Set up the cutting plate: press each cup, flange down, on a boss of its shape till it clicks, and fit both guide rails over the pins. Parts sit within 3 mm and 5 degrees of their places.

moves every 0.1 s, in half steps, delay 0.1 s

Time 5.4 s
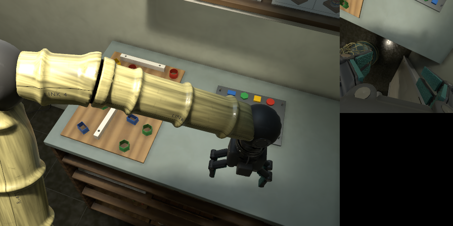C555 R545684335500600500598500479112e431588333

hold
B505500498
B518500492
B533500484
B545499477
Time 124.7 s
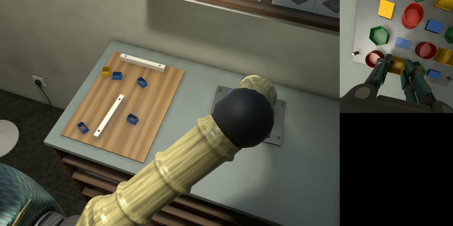C555 R572758420500600500596500471034e536621337

R498518501
R498528501
R500536500
R500536500
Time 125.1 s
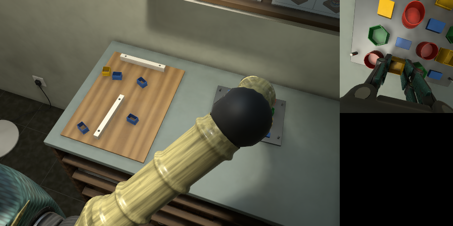C555 R572758419500600499596500471034e536621338

R500534500
R500516500
R500498500e504498488
R498494501
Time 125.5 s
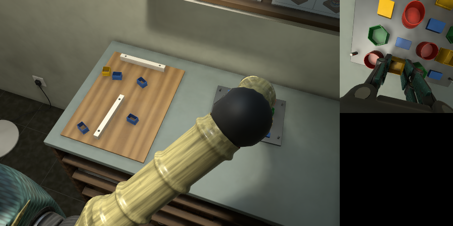C555 R572758419500600500596500471034e536621337

R498494501
hold
hold
R498494501501500502510
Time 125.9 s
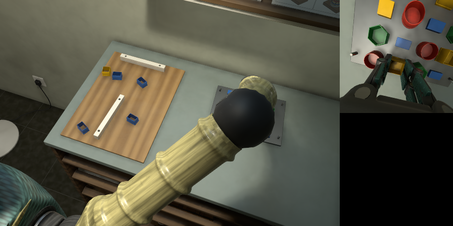C555 R572758419500600500596500471034e536621336

R498494501500500500507
hold
hold
R499498498
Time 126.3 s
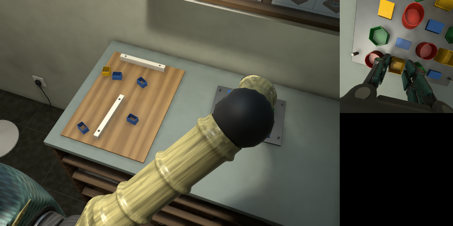C555 R572758420500600500596500471041e536621336

R499492498
R497480499
R498470501
R491466504500502500500
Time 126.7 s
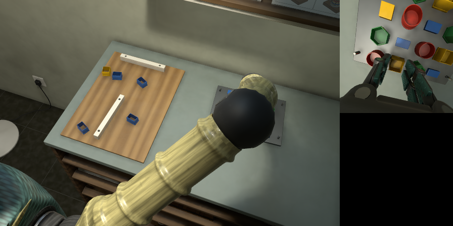C555 R572754420500600500596500471041e535619335

R480466509500504500500
R462468519500510500503
R445476529500514500503
R427484539500518500500
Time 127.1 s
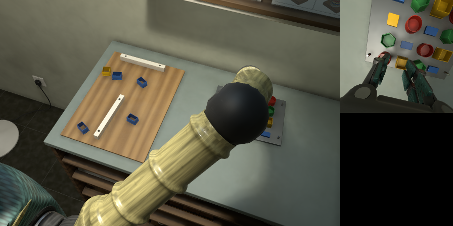C555 R565748423500600500593500464044e529614337

R413490546500522500500e449476545
R405494549500526500500
R405494549500526500500
R404494552501526502500
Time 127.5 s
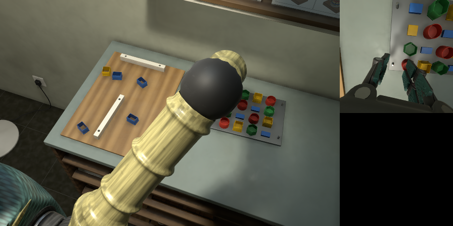C555 R546746434501600500585499448044e516608348

R404496552499526503500
R405498549499524503500
R403498550500524500500e434490548
R403496550500526500500e431492548
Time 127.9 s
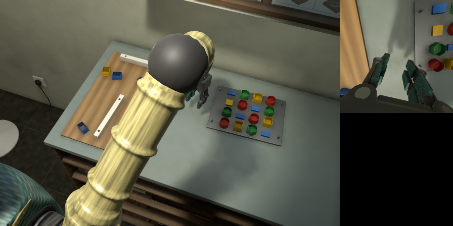C555 R525745445500600500574500433044e501605360

R403496550501526502500
R406498551501524502500
R406500551500524500500
R406498551500526500500
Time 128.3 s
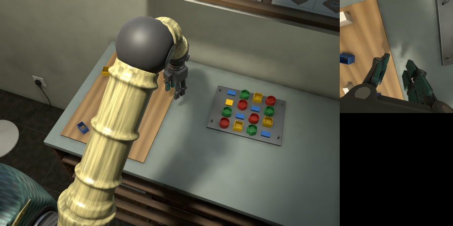C555 R504745456500600500560500420044e484604371

R406496551501526502500
R405496549501524502500e432508535
R407498548500524500500e429510535
R406500551500526500500
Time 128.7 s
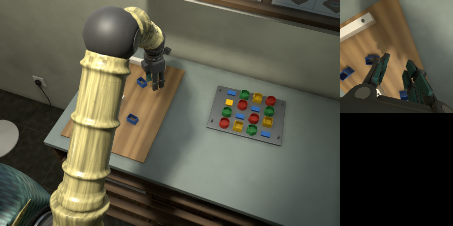C555 R484744467500600500543500410044e467606379

R404500552501526502500
R405500549501526502500
R408500549500526500500
R406502551500524500500
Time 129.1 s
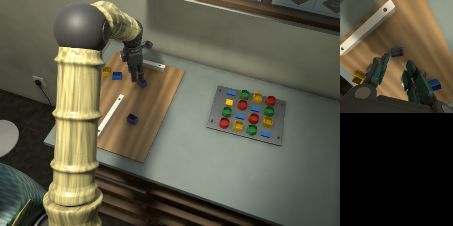C555 R463744478500600500524500403044e449610386

R403506550501524502500e449528528
R409512548501524502500e481528525
R425512542501522502500e498528526
R436514535501518502500e504528524
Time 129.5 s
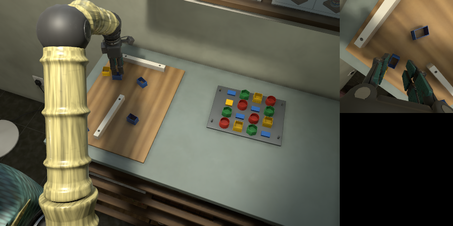C555 R444746489500600500507500400044e442616392

R445514529500514500500e498526521
R456514524500512500500e494524519
R467510518501508502500e504516512
R479506512501506502500e511512509
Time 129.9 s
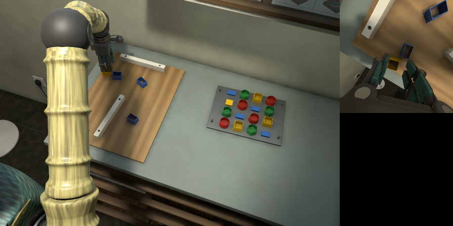C555 R434749494500600499498499400044e441621396

R492502503e509504503
hold
hold
hold
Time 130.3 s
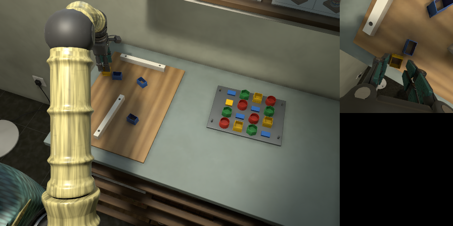C555 R433750494500600500496500400044e442622397

hold
hold
R502500499
hold
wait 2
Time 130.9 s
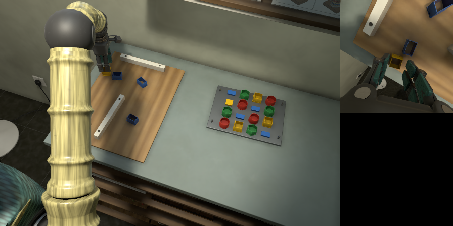C555 R433750494500600500496500400044e442622397

R497512502
R496524505
R498532504
R498532501
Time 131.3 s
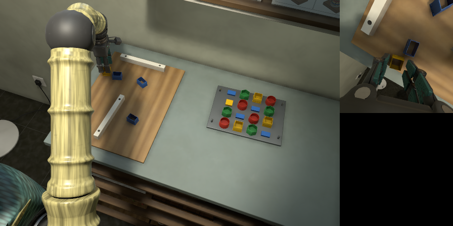C555 R433754495500600500496500400044e442625399

R499524498
R500516500
R500508500
hold
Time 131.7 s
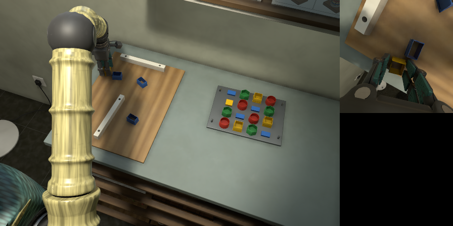C555 R433758495500600500496500400044e442627400

R499500498502500499489
hold
hold
hold
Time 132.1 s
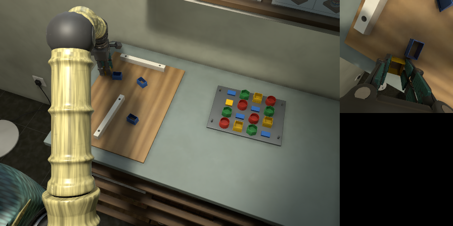C555 R433758495500600500496500400034e441626400

hold
R500492500
R500484500
R500474500
R502464499
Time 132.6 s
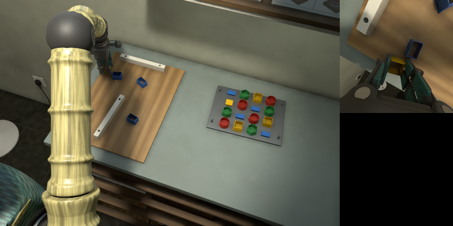C555 R433755495500600500496500400034e441625399

R514460495500496500500
R531462488500492500500
R553472482498486501500e550476480
R572480477498480501500e564480480
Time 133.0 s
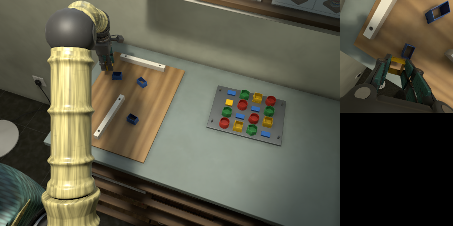C555 R439747493500600500502500400034e447619395

R587488471500474500500e577482478
R601492466500472500500
R607494465500470500500
R607496465500470500500
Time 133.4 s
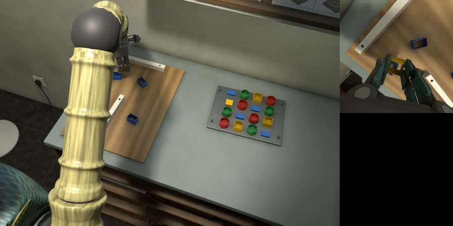C555 R460746486500600500523500403034e464616389

R605496466499470498500e585492468
R605496466499470498500e586496467
R607498465499470498500e585500465
R607498465502470499500
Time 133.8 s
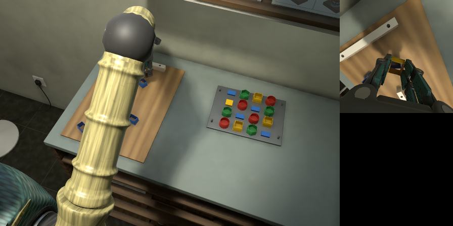C555 R483745478500600500544500410034e483615382

R607496465502470499500
R606496463499470498500
R607498465499470498500e581512459
R606498467500470500500e583516455
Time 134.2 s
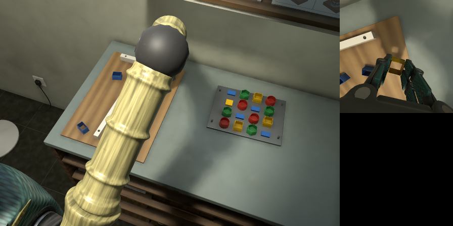C555 R507745471500600500564500423034e501616373

R607498465500472500500e577518454
R606496463499472498500e573518454
R605498466501470497500e570520454
R605500466501470497500e568524455
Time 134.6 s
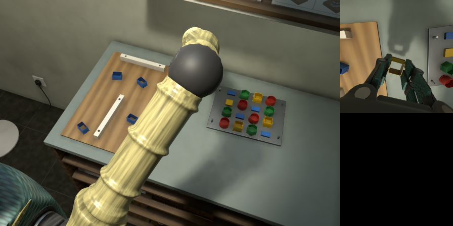C555 R530744463500600500579500439034e518620363

R607506465499470498500e564530456
R605508466500470500500e561532458
R593510469500474500500e554532462
R581512473499478498500e545530471
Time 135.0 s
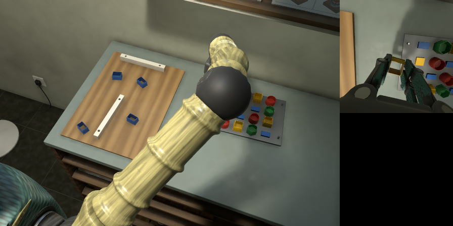C555 R553746455499600500591501458034e532627353

R567514478501482497500
R555514481501484497500
R541510486500488500500
R528508491500490500500
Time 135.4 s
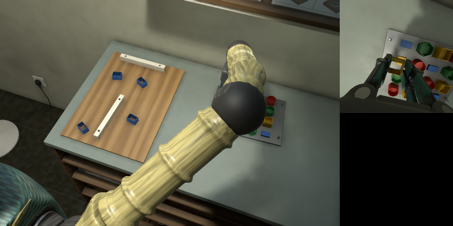C555 R565749451499600500595501469034e539633349

R515504494
R504500499
hold
hold
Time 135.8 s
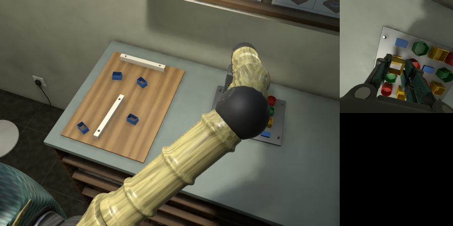C555 R567750450500600500596500471034e540634349

hold
hold
R497498499
R496498501
hold
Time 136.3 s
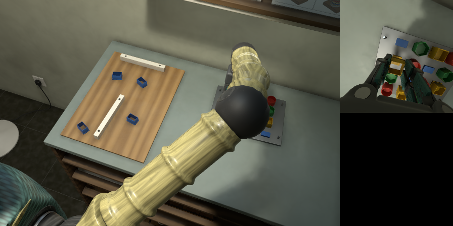C555 R567750450500600500596500471034e539633349

hold
hold
R500510500
R500522500500500500490
R500526500500500500490
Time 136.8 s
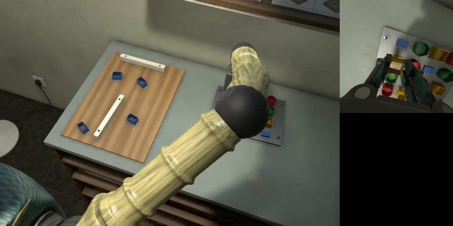C555 R567752451500600500596500471034e540635350

R498522501500500500490
R498516501
R498512501
R498510501
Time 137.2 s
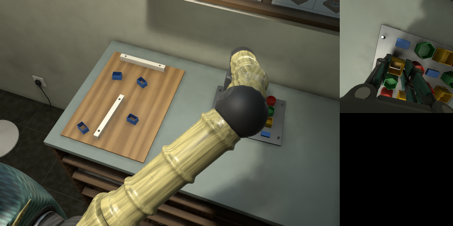C555 R567756451500600500596500471034e540636351

R499510498
R499514498
R498520501e504512502
R498528501e506516505
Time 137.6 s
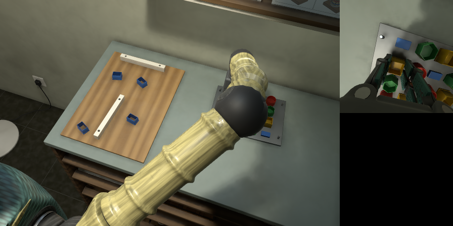C555 R567758451500600500596500471034e540638352

R500536500e506516505
R500538500500500500500e505516507
R500534500
R499516498
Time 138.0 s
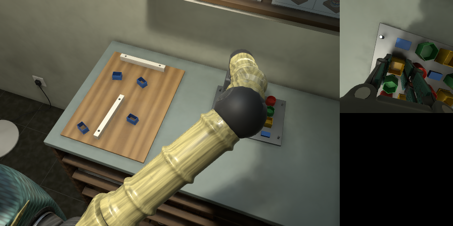C555 R567759451500600500596500471034e541638352

R499498498
R499494498
hold
hold
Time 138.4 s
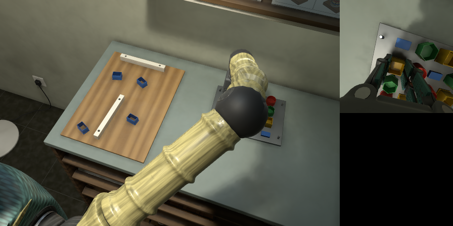C555 R567759451500600500596500471034e540637352

R498494501500500500510
R498494501500500500507
hold
R497498499
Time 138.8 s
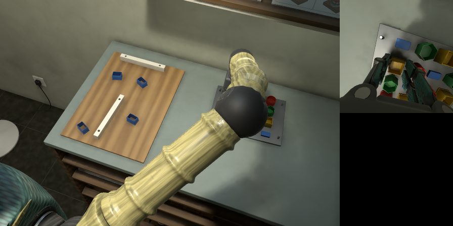C555 R567758451500600500596500471041e540637352

R499496498
R499490498
R497482499
R498472501
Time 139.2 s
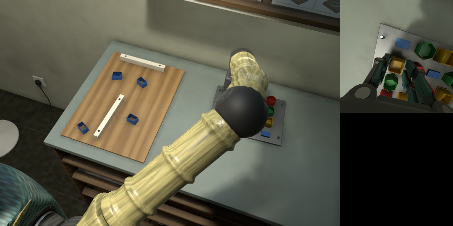C555 R567756451500600500596500471041e540636351

R492466503500498500500
R477464506500494500500
R459468511500488500496
R441476517500482500500e488484504
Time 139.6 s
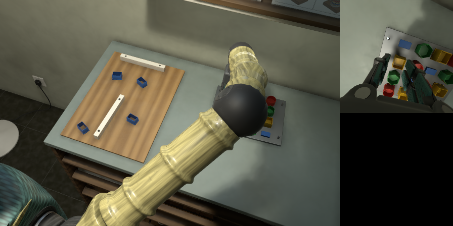C555 R563749452500600500597500476040e538632350

R424484521500476500500e485486510
R409488527500472500500e478484518
R398490529500468500500e473486524
R397492530500468500500e472488527
